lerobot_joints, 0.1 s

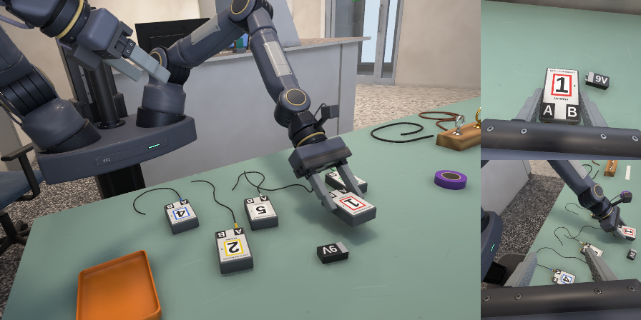R joints -4 35 7 75 25 77 83, 511 -31 309, -16 73 -66, 98 21 0, 74. L joints 16 61 13 76 46 -6 97, 735 214 53, 75 -16 -65, -21 -98 0, 54. Torso joints 502. Camera 1022 -207 362, -76 52 -40, 59 80 -9
{"right_j1.pos": -3.9, "right_j2.pos": 35.2, "right_j3.pos": 7.2, "right_j4.pos": 74.5, "right_j5.pos": 25.2, "right_j6.pos": 76.6, "right_j7.pos": 82.5, "right_grip.pos": 68, "left_j1.pos": 15.6, "left_j2.pos": 60.6, "left_j3.pos": 12.9, "left_j4.pos": 75.8, "left_j5.pos": 45.8, "left_j6.pos": -6.4, "left_j7.pos": 96.8, "left_grip.pos": 49, "t1.pos": 502.0}

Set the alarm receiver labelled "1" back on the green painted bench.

{"right_j1.pos": -3.9, "right_j2.pos": 35.3, "right_j3.pos": 7.2, "right_j4.pos": 74.5, "right_j5.pos": 25.2, "right_j6.pos": 76.6, "right_j7.pos": 82.5, "right_grip.pos": 68, "left_j1.pos": 19.2, "left_j2.pos": 64.7, "left_j3.pos": 17.6, "left_j4.pos": 73.2, "left_j5.pos": 42.2, "left_j6.pos": -8.3, "left_j7.pos": 95.9, "left_grip.pos": 41, "t1.pos": 502.1}
